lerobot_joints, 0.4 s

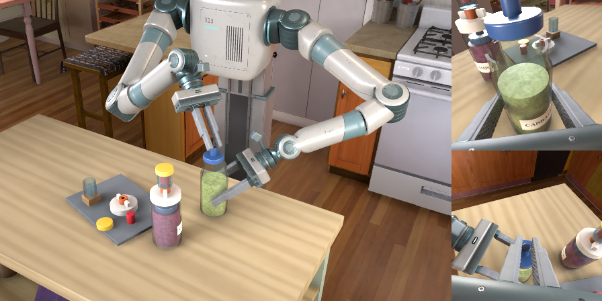R joints 57 1 -50 107 -141 89 23, 626 182 225, 45 57 -68, 78 -62 -1, 17. L joints 61 61 -89 114 40 -13 -151, 630 179 66, 57 -68 -46, -76 -65 0, 79. Torso joints 752. Base. Camera 1688 635 887, -80 -31 -51, -38 92 3
{"right_j1.pos": 57.1, "right_j2.pos": 1.4, "right_j3.pos": -50.2, "right_j4.pos": 107.0, "right_j5.pos": -140.9, "right_j6.pos": 88.9, "right_j7.pos": 22.8, "right_grip.pos": 13, "left_j1.pos": 61.4, "left_j2.pos": 61.3, "left_j3.pos": -89.5, "left_j4.pos": 114.0, "left_j5.pos": 39.9, "left_j6.pos": -12.7, "left_j7.pos": -150.8, "left_grip.pos": 62, "t1.pos": 752.4, "forward.pos": 0.0, "left.pos": 0.0, "turn_left.pos": 0.0}

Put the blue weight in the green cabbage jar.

{"right_j1.pos": 56.8, "right_j2.pos": 1.1, "right_j3.pos": -50.5, "right_j4.pos": 106.7, "right_j5.pos": -141.3, "right_j6.pos": 88.2, "right_j7.pos": 22.7, "right_grip.pos": 0, "left_j1.pos": 61.5, "left_j2.pos": 61.2, "left_j3.pos": -89.8, "left_j4.pos": 113.9, "left_j5.pos": 40.1, "left_j6.pos": -12.9, "left_j7.pos": -150.9, "left_grip.pos": 54, "t1.pos": 752.3, "forward.pos": -0.2, "left.pos": -0.1, "turn_left.pos": 0.0}
